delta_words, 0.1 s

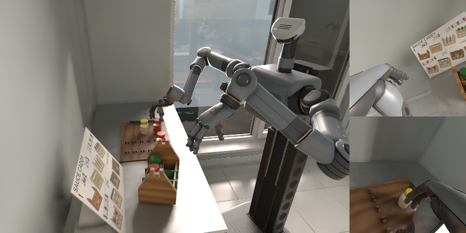R -95 639 1236, -14 99 -9, -65 -2 76, 56, tips 17 10 124, 27 83 125, 6 83 125, -13 40 67. L 113 413 647, 0 100 0, 90 0 43, 96, tips 17 13 122, 29 -106 123, 6 -107 125, -18 -107 121. Camera 811, 1 45 89, 100 -2 0

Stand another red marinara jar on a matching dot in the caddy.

R left 1 down 14 away 53 tipnear 1 cw 6 tipleft 1 open 1t500500500i500500500m500500500r500500500 L right 0
